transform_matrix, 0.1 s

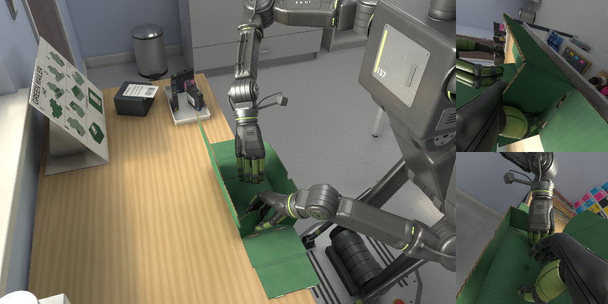R 436 -42 887, 2 5 -100, 16 99 5, 53, tips 15 13 124, 21 81 125, 4 81 125, -12 82 122, -27 84 109. L 475 89 825, 61 1 -79, -1 100 1, 0, tips 17 -41 124, 21 -55 127, 4 -52 125, -13 -49 122, -27 -49 109. Base. Camera 723 672 1641, -21 -72 -66, -96 29 -1
right matrix: -0.987 0.160 0.019 0.436 0.161 0.986 0.052 -0.042 -0.010 0.054 -0.998 0.887; gripper: 0.053; thumb: 0.015 0.013 0.124; index: 0.021 0.081 0.125; middle: 0.004 0.081 0.125; ring: -0.012 0.082 0.122; little: -0.027 0.084 0.109
left matrix: -0.792 -0.007 0.610 0.475 0.000 1.000 0.011 0.089 -0.610 0.008 -0.792 0.825; gripper: 0.000; thumb: 0.017 -0.041 0.124; index: 0.021 -0.055 0.127; middle: 0.004 -0.052 0.125; ring: -0.013 -0.049 0.122; little: -0.027 -0.049 0.109
base: 0.000 0.000 0.000

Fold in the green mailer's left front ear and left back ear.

right matrix: -0.987 0.160 0.017 0.438 0.160 0.986 0.051 -0.042 -0.009 0.053 -0.999 0.886; gripper: 0.054; thumb: 0.015 0.013 0.125; little: -0.027 0.083 0.109
left matrix: -0.780 -0.004 0.625 0.476 -0.003 1.000 0.003 0.089 -0.625 0.001 -0.780 0.821; thumb: 0.017 -0.054 0.119; index: 0.020 -0.043 0.123; middle: 0.004 -0.049 0.123; ring: -0.012 -0.045 0.121; little: -0.027 -0.048 0.109
